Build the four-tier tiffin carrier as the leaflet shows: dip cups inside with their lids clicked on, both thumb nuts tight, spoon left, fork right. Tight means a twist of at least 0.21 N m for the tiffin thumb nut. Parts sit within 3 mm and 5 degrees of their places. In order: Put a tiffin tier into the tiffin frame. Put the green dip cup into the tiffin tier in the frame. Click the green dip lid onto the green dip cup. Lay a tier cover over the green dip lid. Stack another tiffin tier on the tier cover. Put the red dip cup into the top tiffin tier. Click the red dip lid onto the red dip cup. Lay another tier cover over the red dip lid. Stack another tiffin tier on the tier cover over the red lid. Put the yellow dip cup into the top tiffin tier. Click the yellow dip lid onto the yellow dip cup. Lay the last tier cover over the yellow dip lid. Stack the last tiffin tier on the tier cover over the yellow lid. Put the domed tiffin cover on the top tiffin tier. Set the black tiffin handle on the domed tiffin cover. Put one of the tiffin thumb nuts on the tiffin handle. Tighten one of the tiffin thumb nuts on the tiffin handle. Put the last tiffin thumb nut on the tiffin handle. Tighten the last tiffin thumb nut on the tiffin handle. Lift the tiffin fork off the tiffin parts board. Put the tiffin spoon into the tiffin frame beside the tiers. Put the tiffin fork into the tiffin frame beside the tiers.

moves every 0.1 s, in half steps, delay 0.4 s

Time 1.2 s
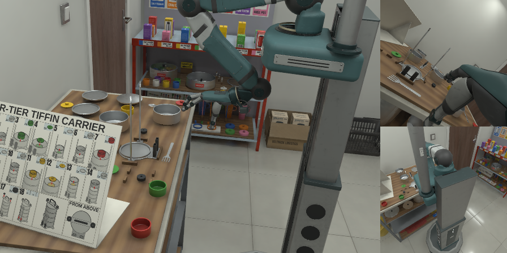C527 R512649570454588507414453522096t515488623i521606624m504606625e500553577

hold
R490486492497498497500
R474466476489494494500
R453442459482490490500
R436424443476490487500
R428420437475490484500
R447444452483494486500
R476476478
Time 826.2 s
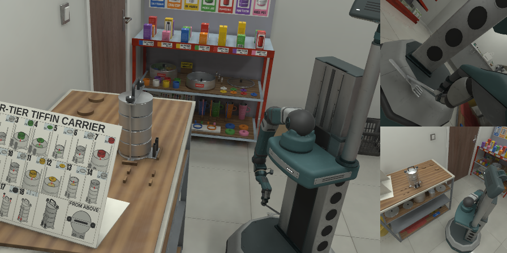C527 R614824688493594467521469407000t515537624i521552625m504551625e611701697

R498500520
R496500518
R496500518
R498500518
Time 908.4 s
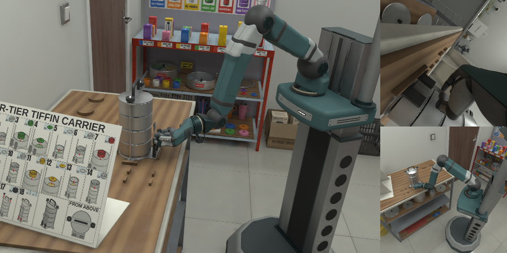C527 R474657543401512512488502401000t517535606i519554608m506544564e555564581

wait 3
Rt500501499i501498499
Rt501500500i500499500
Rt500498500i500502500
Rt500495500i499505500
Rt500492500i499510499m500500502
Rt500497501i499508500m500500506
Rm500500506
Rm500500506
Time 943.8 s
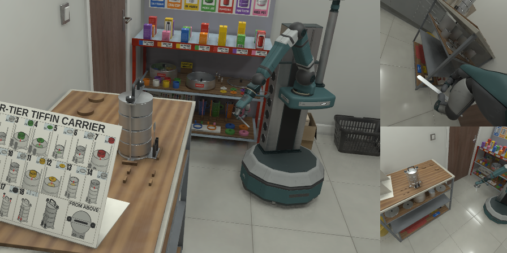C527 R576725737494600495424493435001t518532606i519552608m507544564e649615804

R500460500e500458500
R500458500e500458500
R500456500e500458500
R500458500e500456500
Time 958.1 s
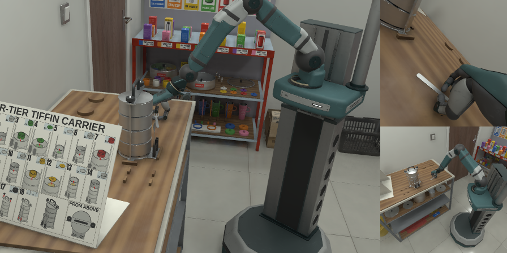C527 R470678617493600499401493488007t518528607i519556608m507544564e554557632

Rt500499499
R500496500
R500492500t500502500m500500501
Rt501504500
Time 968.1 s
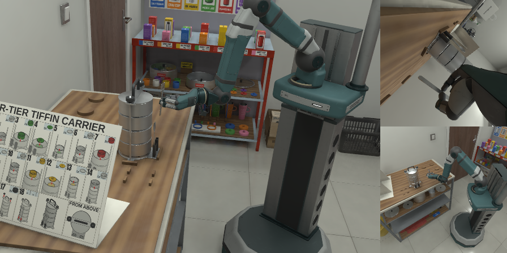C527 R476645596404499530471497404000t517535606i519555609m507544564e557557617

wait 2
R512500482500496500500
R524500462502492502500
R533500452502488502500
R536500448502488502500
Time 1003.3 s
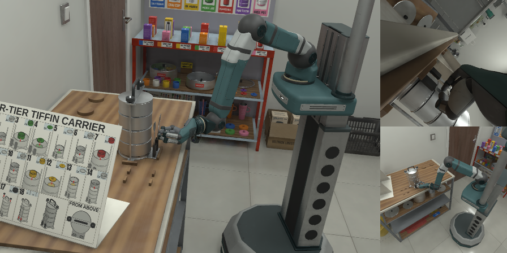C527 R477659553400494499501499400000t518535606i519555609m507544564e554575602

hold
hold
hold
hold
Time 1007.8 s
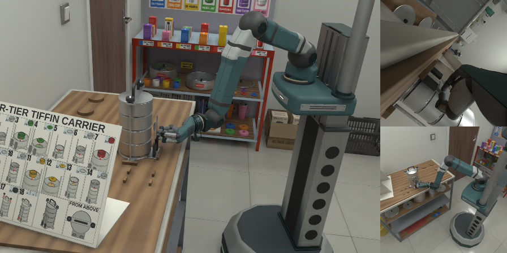C527 R476659554400501500500499400000t518535606i519555609m507544564e554573603

Rt500495501i499505500
Rt500493501i499510499m500500502
Rt500497500i499508499m500499506
Rm500499507
Ri500501500m500500506
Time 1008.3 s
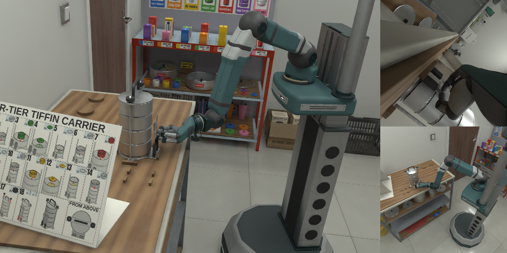C527 R476659554400501500500499400000t517534607i519555609m507544564e554573603

R506498499m500500504
R518498500498498500500
R535488501498496500500m499500502
R549472502500496500500
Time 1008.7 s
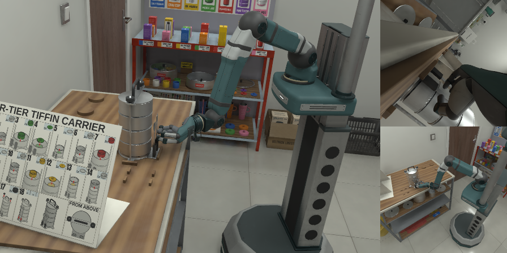C527 R476659554400501500500499400009t517530607i518564608m507543570e554573603

R553460501500494500500
R551460501500494500500
R537470500
R518484502
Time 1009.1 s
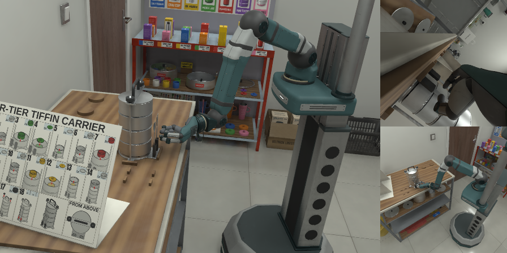C527 R479659554400502498501498400009t517530607i518564608m507543573e555571603

hold
R500500500500500500500
hold
hold
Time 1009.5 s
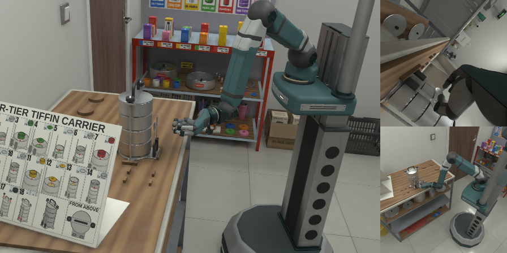C527 R490651554400502495505499400009t517530607i518564608m506543574e561562603

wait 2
R516480499500498500500t499489501i498512500
R535458497500496500500t497484508i497522511
R552438497500492500500t498480514i498520515
R558432496500492500500t499484514
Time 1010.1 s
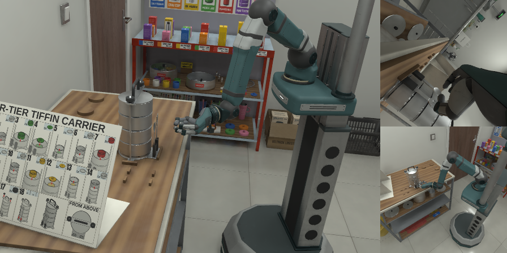C527 R490651554400502494506499400009t517530607i518564608m506543574e562562604

R552438495500492500500i500505506
R540452496500494500500i500503502
R521474498
R506490499t500499500
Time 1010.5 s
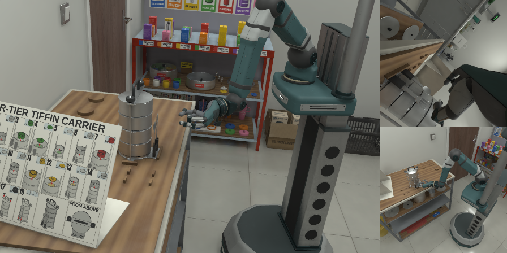C527 R498642553400502491509499400037t515512617i515586621m506544574e567555605

hold
hold
hold
hold
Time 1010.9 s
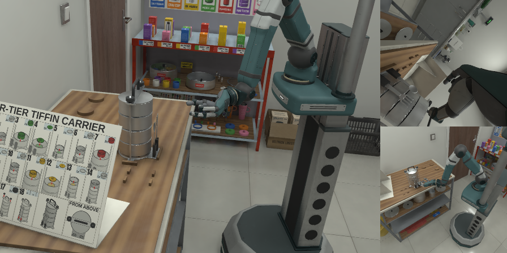C527 R505633552401502487513499401046t515506623i515589624m506544574e575546610

hold
hold
hold
hold
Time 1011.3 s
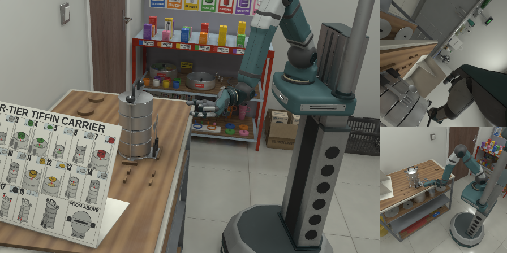C527 R505633552401502487513499401047t515505623i515589624m506544574e575546609

hold
hold
hold
hold
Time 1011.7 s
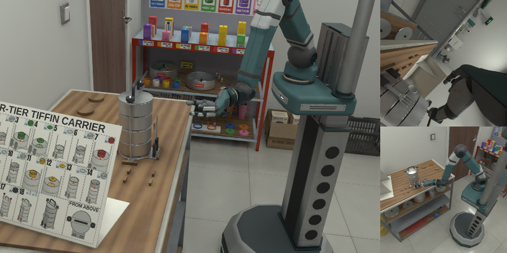C527 R505633552401502487513499401047t515505623i515589624m506544574e575546609

done
